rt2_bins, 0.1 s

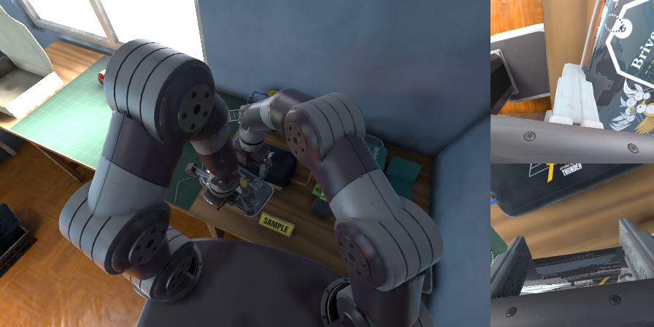R 405 97 120, -6 3 -100, -39 -92 0, 94. L 273 153 121, 7 14 -99, 92 -39 1, 0. Base. Camera 10 17 777, 53 12 -84, 23 -97 0

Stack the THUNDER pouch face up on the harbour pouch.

0 128 127 129 128 128 126 0 128 127 129 128 128 128 255 128 128 128
